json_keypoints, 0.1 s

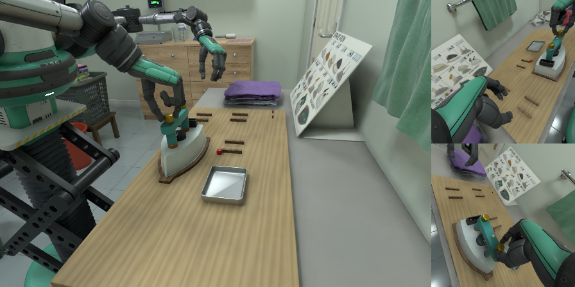R 444 -44 157, 3 2 -100, 81 58 4, 8, tips 15 30 125, 15 63 126, 6 44 74, -10 40 66, -22 39 59. L 451 312 155, -13 -23 -96, -87 49 0, 36, tips 15 -21 125, 24 -73 126, 7 -72 126, -10 -40 66, -21 -39 59. Base. Camera 669 -532 364, -21 85 -48, 98 21 -4
{"right": {"points": [440.3, -46.8, 277.1, 432.2, -52.6, 156.7, 455.3, -36.1, 157.7], "thumb": [15.3, 29.9, 124.9], "index": [15.4, 63.0, 125.8], "middle": [6.4, 43.8, 74.0], "ring": [-9.9, 40.2, 65.9], "little": [-21.7, 39.2, 59.2]}, "left": {"points": [466.5, 339.6, 271.2, 426.9, 325.6, 155.3, 475.9, 297.9, 155.6], "thumb": [15.1, -21.1, 124.5], "index": [24.0, -72.6, 125.5], "middle": [6.6, -72.2, 125.7], "ring": [-9.7, -39.9, 66.1], "little": [-21.5, -39.0, 59.5]}, "base": [0.0, 0.0, 0.000]}

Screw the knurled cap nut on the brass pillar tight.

{"right": {"points": [441.1, -45.0, 276.6, 434.6, -48.1, 156.4, 453.2, -40.6, 156.9], "thumb": [16.2, 41.9, 121.9], "index": [17.4, 53.0, 122.8], "middle": [6.4, 43.8, 72.0], "ring": [-9.9, 40.2, 64.0], "little": [-21.0, 38.9, 58.4]}, "left": {"points": [466.9, 339.9, 271.3, 427.2, 325.8, 155.5, 476.2, 298.1, 155.7], "thumb": [15.1, -21.2, 124.5], "middle": [7.0, -72.5, 125.7], "ring": [-9.7, -39.9, 65.9], "little": [-21.3, -38.9, 59.5]}, "base": [-0.1, 0.0, 0.000]}
